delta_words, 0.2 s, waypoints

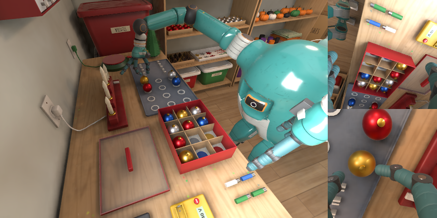R -157 444 770, -14 97 -20, -68 -24 -69, 102, tips 0 -67 146, 12 -2 139, -12 106 125. L 237 313 194, -16 97 21, -80 -1 -60, 126, tips 0 75 145, 12 -74 147, -12 -74 147. Base. Camera 534, -2 69 72, 100 4 0

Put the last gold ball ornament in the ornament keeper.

R down 18 away 1 tipaway 0 close 1t500501500i500500500m500500500 L right 0 B500500500
